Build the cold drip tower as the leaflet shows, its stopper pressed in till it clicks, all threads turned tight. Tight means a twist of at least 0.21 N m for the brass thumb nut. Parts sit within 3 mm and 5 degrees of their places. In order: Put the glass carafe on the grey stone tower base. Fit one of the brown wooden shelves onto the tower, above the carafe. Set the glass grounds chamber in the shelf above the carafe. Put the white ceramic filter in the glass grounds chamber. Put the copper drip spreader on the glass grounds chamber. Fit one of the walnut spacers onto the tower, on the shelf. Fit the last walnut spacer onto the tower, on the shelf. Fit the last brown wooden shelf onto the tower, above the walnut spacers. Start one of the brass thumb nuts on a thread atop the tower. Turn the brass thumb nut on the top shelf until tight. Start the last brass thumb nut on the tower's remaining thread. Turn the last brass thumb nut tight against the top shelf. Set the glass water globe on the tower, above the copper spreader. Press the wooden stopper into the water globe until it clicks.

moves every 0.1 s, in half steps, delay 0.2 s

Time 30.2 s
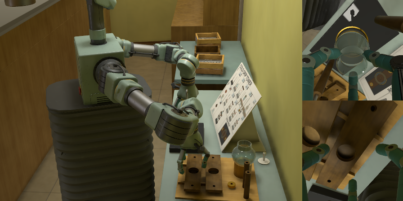C525 R530716570500600500401500516090t500447647i546527647m454527647e510638506 L535700643500600500536500593047t500530646i529485646m472485646e522650711

L496504502
hold
hold
hold
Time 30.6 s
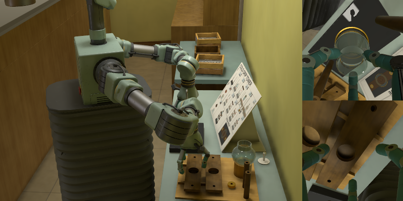C525 R530716570500600500401500516090t500447647i546527647m454527647e510638506 L535701643500600500536500593047t500530646i529485646m472485646e522650711

R498512504 Lt500489496i486510495m514509495
R498528504 Lt500496499i495503499m505503499
R498540504 Lt500501500i501500500m499500500
R498542504 Lt500502500i502499500m498499500
R498532502500500500500 Lt500503500i502498500m497499500
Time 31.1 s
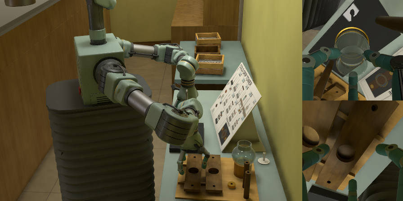C525 R530718570500600500401500516090t500447647i546527647m454527647e510639506 L535701643500600500536500593048t500530646i530485646m472485646e522650711

Lt500504500i503498500m497498500
Lt500507500i504497500m496497500
Li502498500
Li501498500m498498500
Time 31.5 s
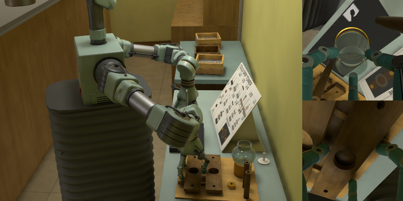C525 R530724570500600500401500516090t500447647i546527647m454527647e511641507 L535701643500600500536500593054t500534646i532483646m469484646e522651711

Lm499498500
Rt500504500i496498500m504498500 Lt500504500i503498500m497497500
Rt500505500i496497500m504497500
Ri496497500m504497500
Rt500499500i496497500m504497500
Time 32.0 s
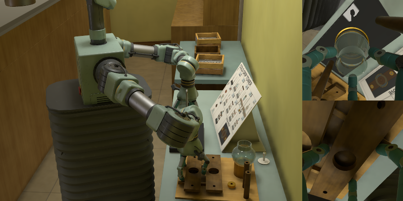C525 R530724570500600500401500516090t500447647i546527647m454527647e511641507 L535701643500600500536500593064t500540646i535480646m466480646e522651711

Ri496498500m504498500 L498498502
Ri500500501m504498500
Ri501501500m504497500
Rm504497500
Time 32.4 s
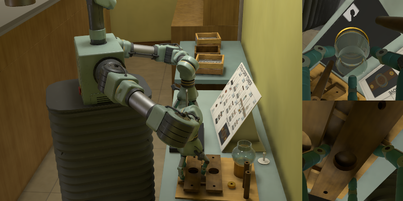C525 R530724570500600500401500516081t500448647i541524647m459524647e511641507 L535701643500600500536500593069t500543646i537479646m464479646e522651711

Rm504497500
Rt500504499i495497499m504498499
Rt500510499i488493498m509494498
Rt500515498i482489496m515491496
R498494502t500515498m514490496 L498494500
R498480502t500519497i489490497m514488496 L498480500
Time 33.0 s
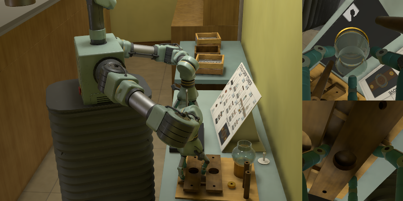C525 R530724570500600500401500516075t500449646i538523646m465521646e511641507 L535701643500600500536500593069t500543646i537479646m464479646e522651711

R498460502t500520497i494490499m509488497 L498462500
R498436500t500518498i496490499m507487497 L498444502e506472498
R496414502m505486497 L496430502
R498388502i496489498m504485497 L496406502
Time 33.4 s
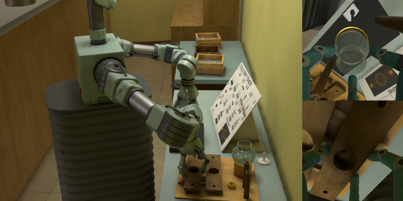C525 R530722570500600500401500516064t500450646i529521645m473521645e511641507 L535699643500600500536500593069t500543646i537479646m464479646e523649711

R498368504 L496384504500502498500
R498352504i497489498m504485497 L494362506
R496346506500498502500 L488352510500502500500
R496344510i499489498m503485497 L482354516
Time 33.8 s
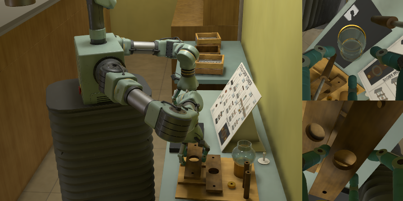C525 R530704571500600500401500516064t500449647i529520645m472519645e509633505 L535684643500600500536499593069t500543646i537479646m464479646e524637711

R496344512e512438510 L474366522500502500500
R496342516500498500500 L464402531
R498342520t500519497i500489498 L453442543500502500500
R498344528i501488499 L435484561
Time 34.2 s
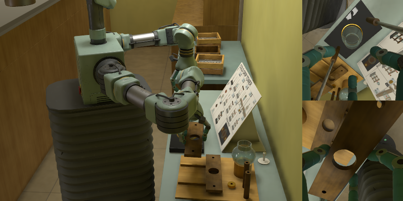C525 R530684571500600500401500516064t500449647i529519645m471518645e509627505 L534665645500600500536499593069t500543646i537479646m464479646e524625712

R497348536 L421514577500502500500
R497364552 L407532589
R497384566 L401540597500502500500
R497422586500498500500 L412546603500502502500
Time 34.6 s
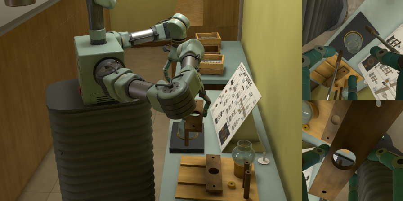C525 R531660575500600501401500515064t500448647i530518645m472518645e513616509 L525659653501600500537499593069t500543646i537479646m464479646e522622719

R498458602i500489498m502487498 L436550607e442558603
R500486622500498500500 L478556612500502502500
R500500638 L516562616
R500504650 L546566619500502500500
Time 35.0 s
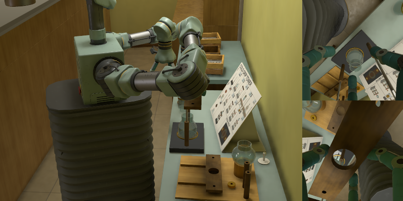C525 R531646586500600500401500515064t500448647i530518646m472518645e523606520 L512666668501600500538500592069t500543646i537479646m464479646e515630734

R500506656 L562568621
R498508658500498500500 L570566619
R498508656 L574566619
R498512650 L574566617502502500500
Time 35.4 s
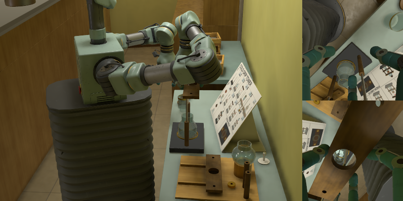C525 R531646611500600500401500514064t500448647i530518645m472518645e540602547 L518677688500600499539501592069t500543646i537479646m464479646e498637755

R500514642 L574568615
R500522616 L568578607
R499528584 L561584595500502498500
R497522548 L543584569
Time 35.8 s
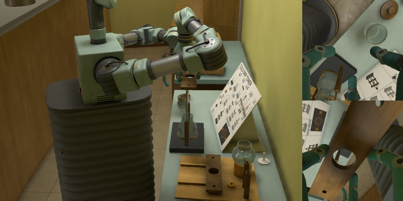C525 R531648632499600499401500514064t500448647i530518645m472518645e546602565 L528687704499600499540501592069t500543646i537479646m464479646e490639761

L525572540
R498504506 L512548518
hold
L500508500
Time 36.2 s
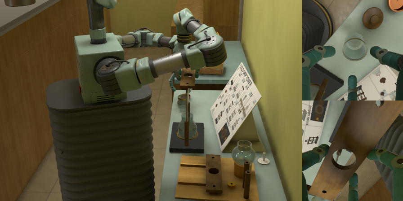C525 R531652643500600499401500513064t500448647i530518645m472518645e548604576 L537701717500600499541501591069t500543646i537479646m464479646e484645764

hold
hold
hold
hold
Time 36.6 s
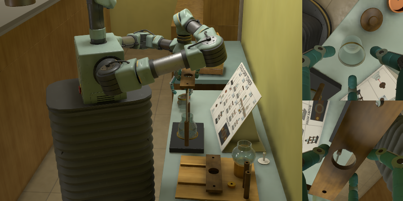C525 R531652644500600500401500513064t500448647i530518645m472518645e548604577 L537703717500600499541501591069t500543646i537479646m464479646e484646764

hold
R498498494 L500496496
R498498492 L500496494
hold
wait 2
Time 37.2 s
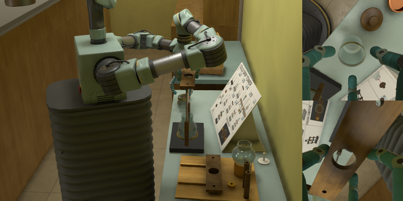C525 R531652643500600500401500513064t500448647i530518645m472518645e548604576 L537703717500600499541501591069t500543646i537479646m464479646e484646764

hold
R494504498
R492512500500500498500
R492520500
R494522500
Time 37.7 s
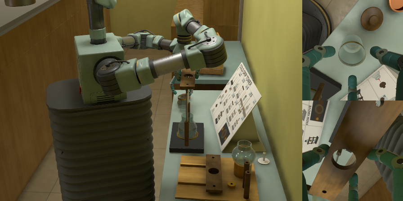C525 R531653643500600500401500513064t500448647i530518645m472518645e548604576 L537703717500600499541500591069t500543646i537479646m464479646e484646764

R496516498
hold
Ri501490499m503487497
hold
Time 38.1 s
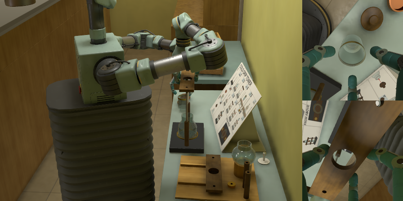C525 R531656643500600500401500513064t500448647i530518645m472518645e549607577 L537703717500600499541500591069t500543646i537479646m464479646e484646764

hold
R498514498
R498530498
R498550498
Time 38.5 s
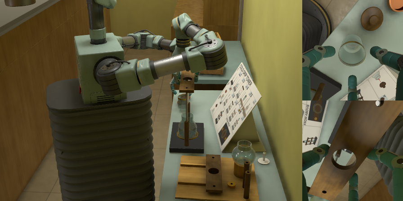C525 R531656643500600500401500513064t500448647i530518646m472518645e549607576 L537703717500600499541500591069t500543646i537479646m464479646e484646764

R498560496
R498570496
R498574498
R496578498
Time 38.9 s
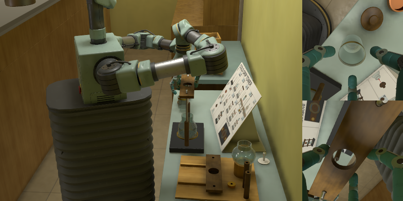C525 R531664643500600500401500513064t500448647i530518646m472518645e550611577 L537703717500600499541500591069t500543646i537479646m464479646e484646764

R496580498
R498578498
R498578496
R498576496
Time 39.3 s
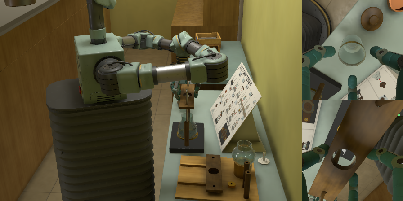C525 R531677643500600500401500513064t500448647i530518646m472518645e551620577 L537703717500600499541500591069t500543646i537479646m464479646e484646764

R496572496
R496558498
R498542498
R498524496
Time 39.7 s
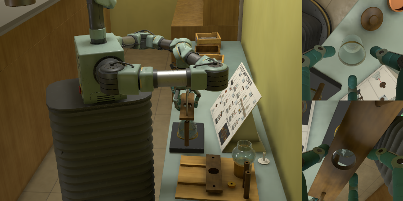C525 R531689643500600500401500513064t500448647i530518646m472518645e552628577 L537703717500600499541500591069t500543646i537479646m464479646e484646764

hold
hold
R498500498
hold
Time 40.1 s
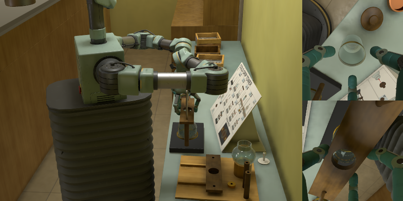C525 R531693643501600500401501513064t500448647i530518646m472518645e552632577 L537703717500600499541500591069t500543646i537479646m464479646e484646764

R498498498500500500500
Rt500515498i500493499m504494499 L498500498
Rt500505500i500497500m501497500 L498514498502500500500
Rt500499500i501500500m499500500 L498532498
Rt500498500i502501500m498500500 L498546498
Rt500497500i504501500m496501500 L498550498
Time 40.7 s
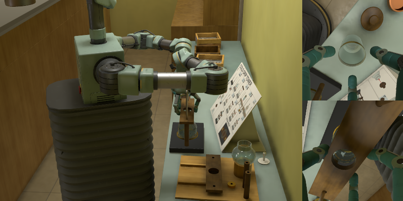C525 R531693643500600499401501513065t500447647i530518646m472519645e552632577 L537704717500600500541500591069t500543646i537479646m464479646e484647764

Rt500496500i505502500m495502500 L498538498
Rt500491500i517509501m481509501
Rt500494500i514508501m483508501
Rt500499500
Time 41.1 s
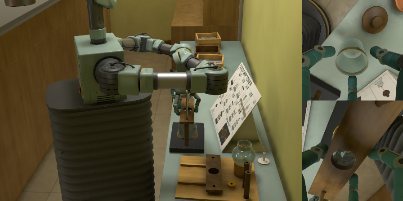C525 R531693643500600499401500513072t500444647i533520646m469520646e552632577 L537711717500600500541500591069t500543646i537479646m464479646e484651763

Rt500504500
Rt500506500
Rt500505500i501500500m499500500 Lt500497500i497502500m503502500
Rt500504500 Lt500496500i496502500m504503500
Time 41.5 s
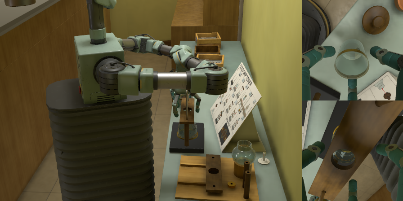C525 R531693643500600499401500513096t500440647i547527647m453528647e552632577 L537712717500600500541500591069t500543646i537479646m464479646e484651763

Rt500502500
Lt500496500i496502500m504502500
Lt500496500i496502500m504502500
Lt500496500i496502500m504502500
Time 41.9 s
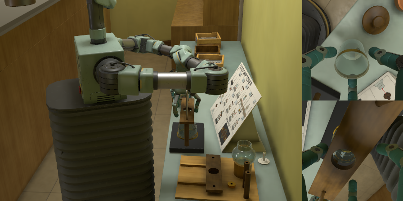C525 R531693643500600500401500513094t500444647i547527647m453528647e552632577 L537712717500600500541500591062t500540646i534481646m466481646e484651763

Lt500496500i496502500m499500500
Lt500496500i501499500
Lt500499500i498501499m503501499
Lt500495499i491505498m511506498
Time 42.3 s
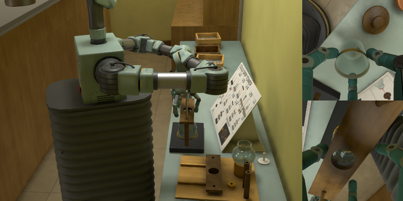C525 R531693643500600500401500513094t500444647i547527647m453528647e552632577 L537712717500600500541500591056t500535646i531482647m467482646e484651763

Lt500490497i484510495m517509495
Lt500488496i482510494m517510494
R498496498
R498482498
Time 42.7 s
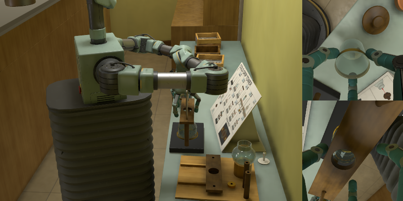C525 R531693643500600500401500513094t500444647i547527647m453528647e552632577 L537712717500600500541500591053t500534646i531483646m470483646e484651763

R498462498 L500494498m516509495
R498442498 L498482496
R500424496 L496464492
R502400494 L488446478500502500500
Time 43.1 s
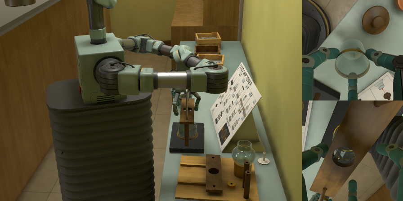C525 R531690643500600500401500513094t500445647i547527647m453528647e552631577 L537712717500600500541500591053t500534646i530483646m470483646e484651763

R506376492 L479432458
R512358488 L467418433500504500500
R520352482 L457408413
R534354473500504500500 L449404401500504500500
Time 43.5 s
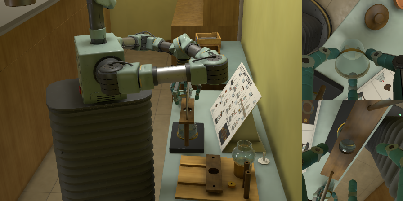C525 R532672642501600500401501513094t500445647i547527647m453528647e551617576 L535703712500600500541500591053t500534646i530483646m470483646e486647762

R553364461500508500500 L446404395500504500500
R575388445500518498500 L446406393500506502500
R595416431500528498500 L448406391
R611446422500534498500 L452406389500504502500
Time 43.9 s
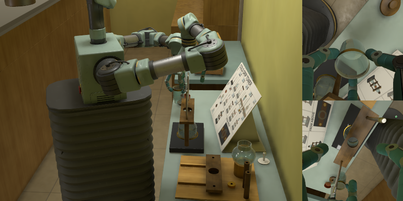C525 R539651638501600499401501517094t500445647i547527647m453528647e547602569 L528689697501600500544500590053t500534646i530483646m470483646e495641757

R621466414500538496500 L456406387500504500500
R625476412500540496500 L466406385500504500500i484510494
R625480412500540496500 L478406384500504500500
R625482412502540496500 L496406382500504500500
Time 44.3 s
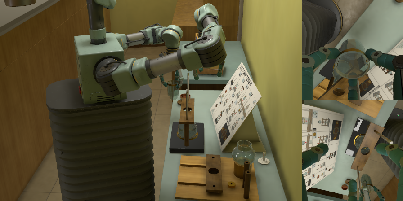C525 R555644627501600499406502533094t500445647i547527647m453528647e544598561 L522676682500600500545500589053t500534646i530483646m470483646e504636749

R625484412502540494500 L512408382500506500500
R625484412502540494500 L534416384
R625484412500540494500 L552426389500506500500
R619488418500540496500 L562454399e536462397
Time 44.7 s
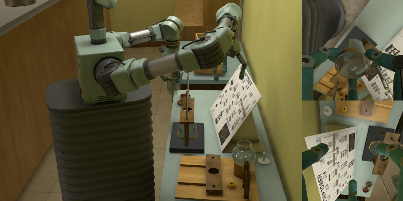C525 R575642614503600500415502552094t500445647i547527647m453528647e541597553 L522662664500600501547499588053t500534646i531484646m470483646e516626732

R611496424500538496500 L563486411500504500500e529488408
R597528433500538496500 L553532431498504500500e523524432
R583564443502536496500 L541568449498504500500
R565600455500530496500 L522582470
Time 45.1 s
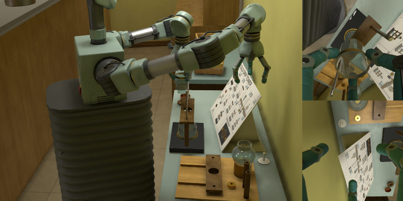C525 R594641601504600500428503569094t500445647i547527647m453528647e541597553 L531656648500600501549499587053t500534646i531484646m470483646e523618715

R551624465500522496500 L510574484
R536638475 L502550494500502498500
R524646480
R516650486 L498508500
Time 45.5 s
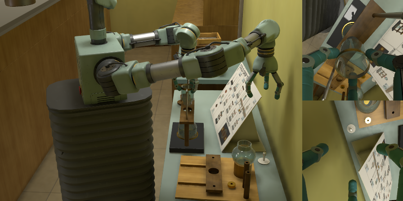C525 R605656594506600500439504579094t500445647i547527647m453528647e544605554 L535668642499600500551500586053t500534646i531484646m470483646e525625709

R512652490
R508652494
R506652496
R502648498
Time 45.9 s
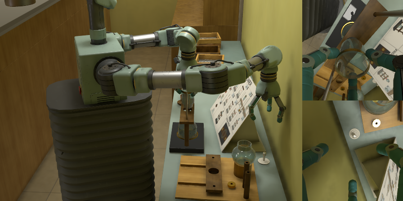C525 R609683591506600499441504580094t500445647i547527647m453528647e546623552 L536670642500600501551499586053t500534646i531484646m470483646e525627709

R500642500
R498620500
R496594500
R496558500
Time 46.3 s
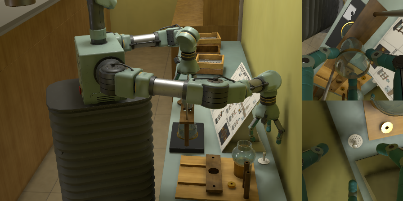C525 R609703591506600500441504580094t500445647i547527647m453528647e547633552 L536670642500600501551499586053t500534646i531484646m470483646e525628709

hold
hold
hold
hold
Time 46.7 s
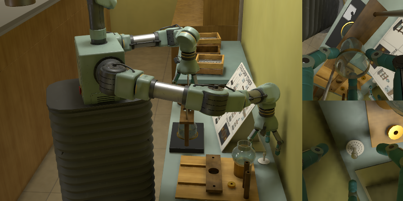C525 R609713590506600500441504580094t500445647i547527647m453528647e546641554 L536670642500600501551499586053t500534646i531484646m470483646e525627709

hold
hold
R496496504 L496498504
R496494506 L496498506
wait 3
